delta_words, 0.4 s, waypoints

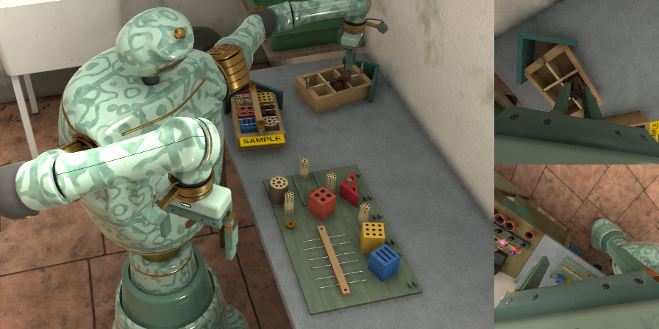R -96 806 712, 0 100 1, -91 -1 41, 110. L 301 1118 1709, 0 100 0, -37 0 -93, 24. Base. Camera 1262, -1 67 74, 100 2 0

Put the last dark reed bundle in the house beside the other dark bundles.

R right 0 L left 1 down 8 ccw 1 close 4 B500500500
